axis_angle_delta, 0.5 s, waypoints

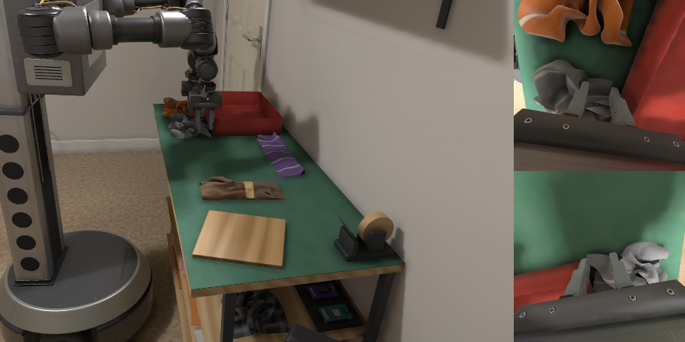R 474 74 48, 0 0 -100, -99 -12 0, 34. L 445 211 47, 0 0 -100, 99 12 0, 34. Base. Camera 421 -1403 608, 15 88 -44, 99 -13 8

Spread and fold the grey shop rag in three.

right position: 0.0 0.1 -3.1; rotation: 0.63 -0.76 0.13 0.1
left position: 0.0 0.1 -3.0; rotation: -0.06 -0.93 -0.36 0.1
base: 0.0 0.0 0.0
